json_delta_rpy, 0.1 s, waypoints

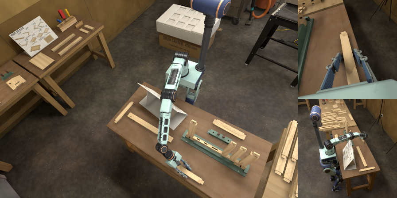R 685 386 26, 3 70 -71, 100 -4 1, 50. Base. Camera 956 412 1353, -42 -37 -83, -53 84 -11

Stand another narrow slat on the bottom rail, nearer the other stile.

{"arm": {"position": {"x": 0.3, "y": -0.3, "z": 0.3}, "grip": 0.00}, "base": {"forward": 0.2, "left": -0.3, "turn_left": 0.0}}
